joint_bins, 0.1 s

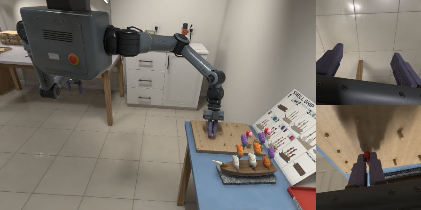R joints 84 28 116 98 49 9 -48, 75 -686 813, -42 -9 -90, 22 -97 0, 11. L joints 0 2 15 99 10 -99 -25, 415 370 710, 0 0 -100, 0 100 0, 94. Torso joints 388. Base. Camera -758 -571 1430, 84 18 -51, 25 -97 6

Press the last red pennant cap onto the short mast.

131 134 120 125 133 131 124 1 128 128 128 128 128 128 128 255 128 128 128 128
